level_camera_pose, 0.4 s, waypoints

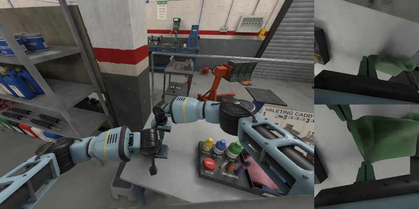R 28 558 388, 3 99 -12, -96 6 26, 3. L 9 544 265, 18 96 21, -96 13 25, 2. Base. Camera 1455, 0 62 79, 100 0 0
R507639347503599488404506526003 L502636316518596521404513525002 B500500500

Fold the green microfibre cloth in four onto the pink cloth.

R518644344509599487404512526003 L513641313521596520404515525003
